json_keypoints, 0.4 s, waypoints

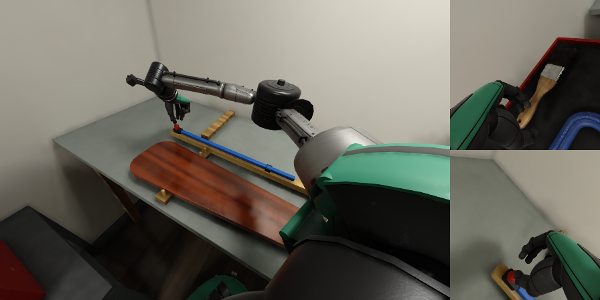R 662 -271 95, -1 0 -100, 62 -78 -1, 21, tips 19 34 123, 24 70 125, 7 70 125, -10 41 66, -22 39 60. L 561 574 161, 0 -1 -100, -100 -1 0, 37, tips 15 -21 125, 24 -72 126, 7 -73 125, -10 -40 66, -22 -39 59. Base. Head -39 36. Camera 124 -56 438, 54 -51 -67, -63 -77 8
{"right": {"points": [662.5, -271.6, 214.6, 649.0, -255.0, 94.7, 674.7, -287.1, 94.5], "thumb": [18.7, 33.7, 122.9], "index": [23.7, 69.6, 125.2], "middle": [6.6, 69.8, 125.2], "ring": [-10.0, 40.5, 66.0], "little": [-21.7, 39.0, 59.5]}, "left": {"points": [561.0, 574.8, 281.2, 532.7, 573.9, 161.2, 589.5, 574.4, 161.2], "thumb": [15.4, -20.7, 124.8], "index": [24.2, -72.5, 125.7], "middle": [6.7, -72.6, 125.2], "ring": [-10.1, -40.4, 65.7], "little": [-21.5, -38.8, 59.3]}, "base": [0.0, 0.0, 0.000], "head": [-0.689, 0.634]}

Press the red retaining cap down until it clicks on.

{"right": {"points": [655.0, -260.4, 215.2, 640.0, -241.4, 95.1, 671.1, -280.5, 95.4], "thumb": [15.2, 24.7, 123.9], "index": [23.7, 70.2, 124.9], "middle": [6.6, 69.9, 125.2], "ring": [-10.0, 40.6, 65.5], "little": [-21.1, 39.0, 59.1]}, "left": {"points": [560.7, 575.3, 280.9, 532.4, 574.1, 160.8, 589.4, 574.8, 160.9], "thumb": [15.5, -20.1, 124.7], "index": [24.1, -72.5, 125.7], "middle": [6.6, -73.1, 125.1], "ring": [-10.2, -41.3, 65.6], "little": [-21.2, -38.9, 59.3]}, "head": [-0.687, 0.633]}
